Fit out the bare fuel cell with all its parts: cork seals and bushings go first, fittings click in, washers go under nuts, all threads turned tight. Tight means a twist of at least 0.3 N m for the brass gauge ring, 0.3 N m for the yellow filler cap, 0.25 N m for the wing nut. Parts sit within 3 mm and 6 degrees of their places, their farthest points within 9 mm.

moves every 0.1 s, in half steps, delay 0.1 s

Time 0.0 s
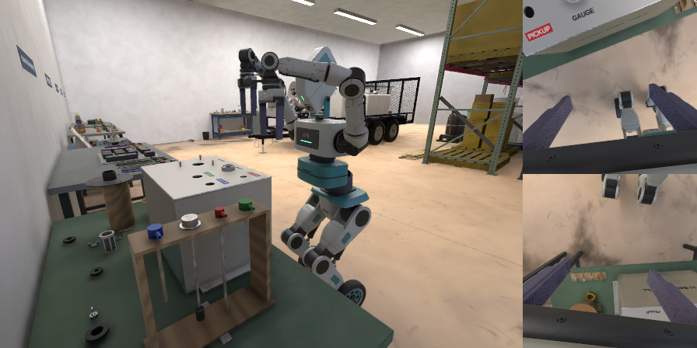C517 R484515558500600500541500409128e522477617 L510533487500600500459500591128e582485479

hold
R500496500 L500496500
R500488500e500488500 L500488500e500488500
R500478500e500474502 L500476500e500474500
R500466500e500462502 L500466500e500464498
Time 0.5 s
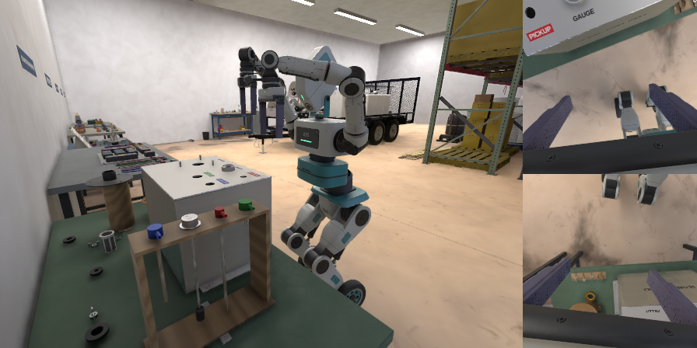C517 R484512558500600500541500409128e522475617 L509530487500600500459500591128e582482479

R500456500e500460498 L500458500e500460500
R500446500e499460492 L500448500e498458502
R500448500e499460494 L500448500e498458504
R500456500e500460498 L500456500e500458502
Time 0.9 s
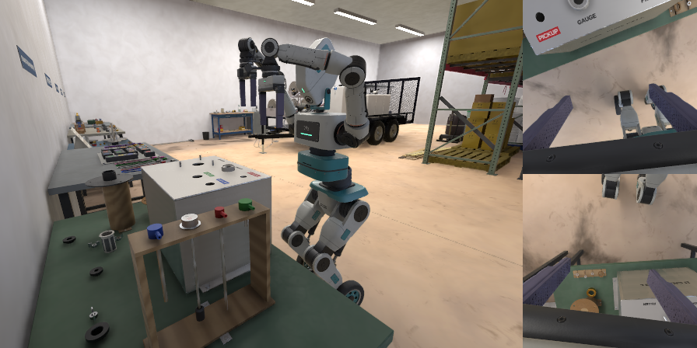C517 R484501559500600500541500409128e522466615 L510519487500600500459500591128e581473479

R500464500e500458502 L500464500e500460500
R500464500e500460502 L500462500e500460500
R500460500e500460500 L500458500e500460500
R500460500e500460500 L500460500e500460500
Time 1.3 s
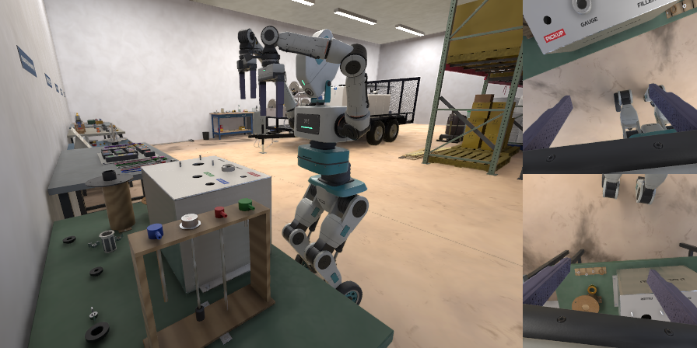C517 R484493558500600500541500409128e522457616 L510510487500600500459500591128e581464479

R500460500e500460500 L500462500e500460500
R500462500e500460502 L500464500e500460498
R500462500e500460502 L500462500e500460498
R500458500e500460500 L500458500e500460500
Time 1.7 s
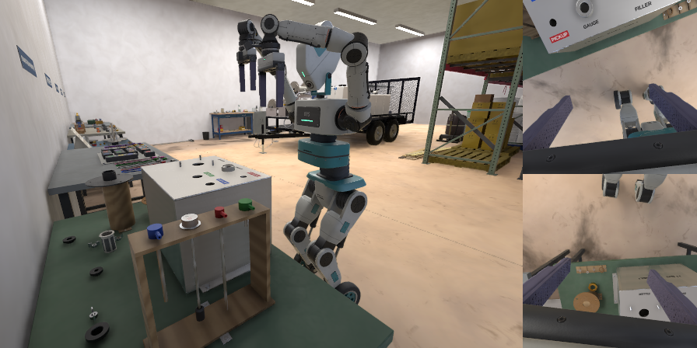C517 R485484558500600500541500409128e522448616 L510502487500600500459500591128e581455479

R500458500e500460500 L500458500e500460500
R500462500e500460500 L500460500e500460500
R500462500e500460500 L500462500e500460500
R500462500e500460500 L500462500e500460500
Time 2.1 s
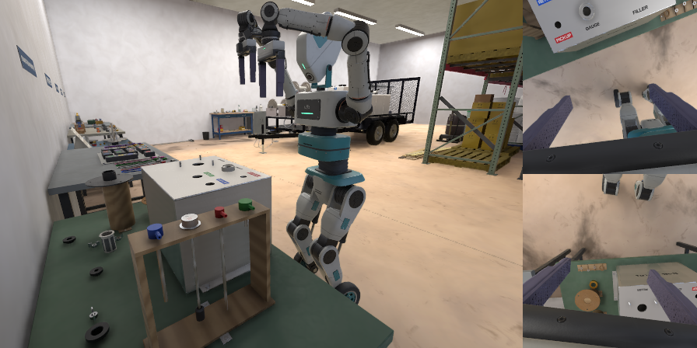C517 R484475558500600500541500409128e522440616 L510493487500600500459500591128e581446479

R500464500e500460502 L500464500e502460498
R500472500e499458508 L500472500e502462496
R500484500e501472506 L500484500e502474496
hold
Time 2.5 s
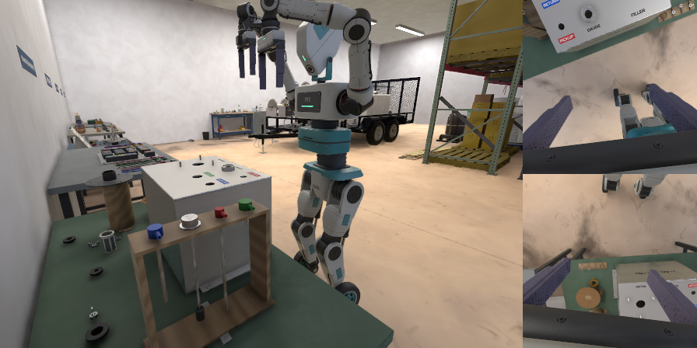C517 R485469558500600500541500409128e522432617 L510487487500600500459500591128e582439479

hold
hold
R500498500
hold
B502500499
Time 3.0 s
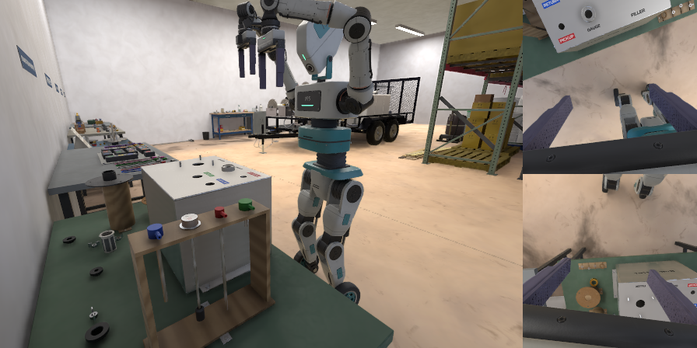C517 R485469558500600500541500409128e522432617 L510487487500600500459500591128e582439479

B508500497
B518500494
B530500490
B541499486
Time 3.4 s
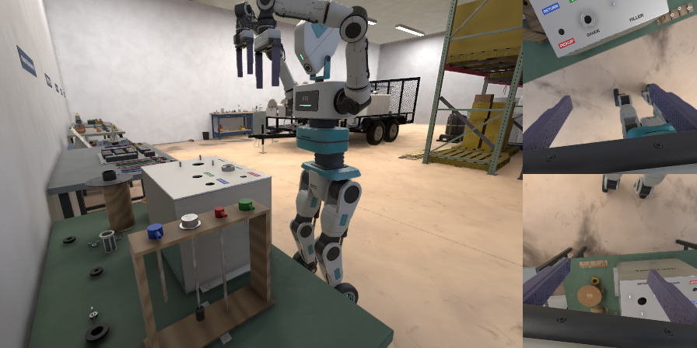C517 R478469558499600500539500408128e516432615 L502486486499600500461500592128e573439476

B549499483
B556499480
L498500500 B561499478
R498500500 B564499477
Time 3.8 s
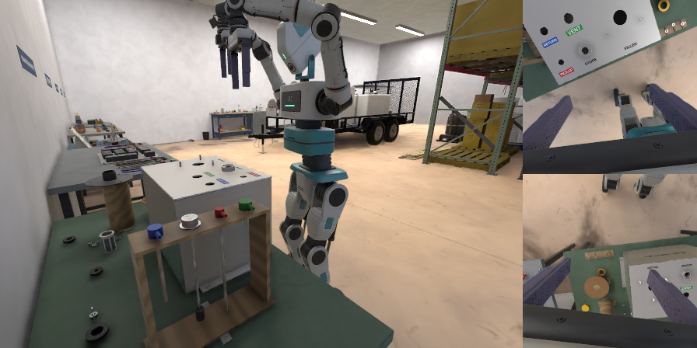C517 R455469555500600500534500406128e496432610 L474487482500600500466500594128e545439468

B566499477
B566498477
B563498477
B559499479
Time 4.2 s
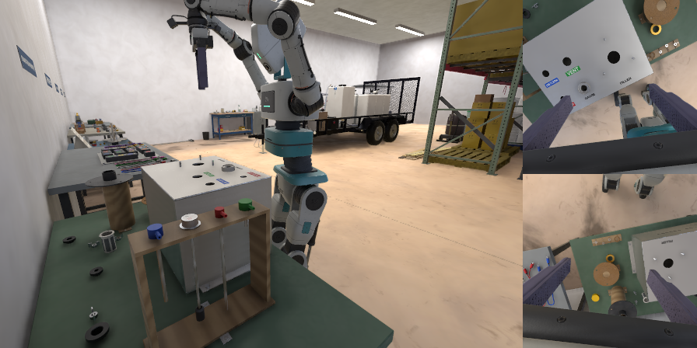C517 R426469554500600500527500404128e472432606 L440487480500600500473500596128e511439461

B554499481
B546499484
B537500487
B527500490
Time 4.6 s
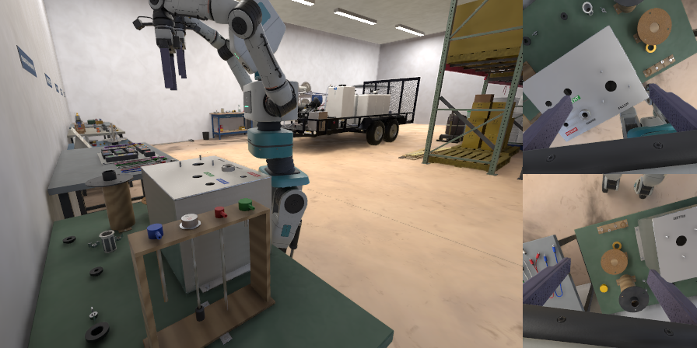C517 R405469555500600500522500402128e454432604 L416487480500600500478500598128e486439457

B517500494
hold
hold
hold
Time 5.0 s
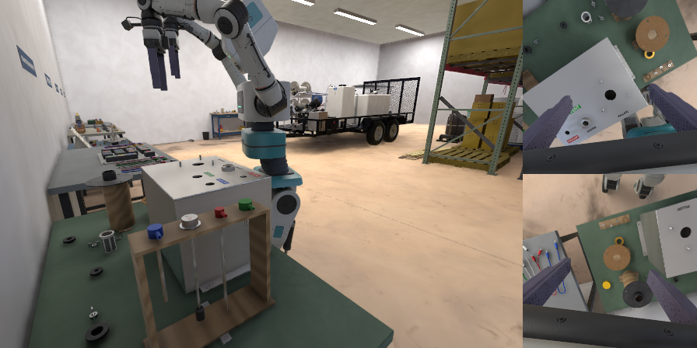C517 R402469555500600500521500402128e450432604 L411487480500600500479500598128e480439457

hold
hold
hold
hold
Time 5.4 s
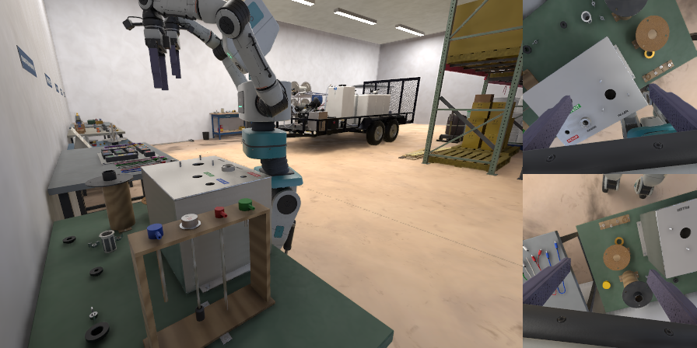C517 R402469555500600500521500402128e450432604 L412487480500600500479500598128e481439457

hold
B500500502
B500500507
B499500514
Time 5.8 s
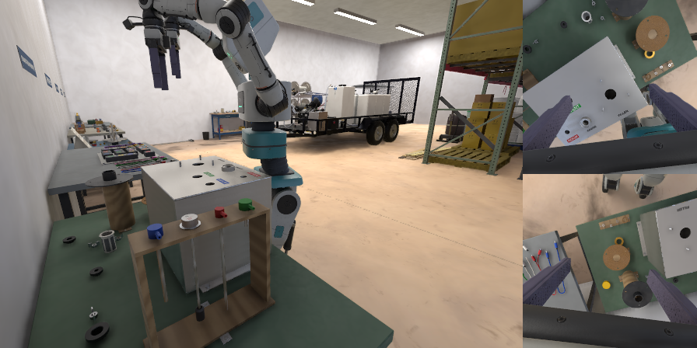C517 R402469554500600500522500402128e450432604 L412487479500600500478500598128e481439456

B499500522
L502500498 B499500529
R500500498 B499500536
B498500542
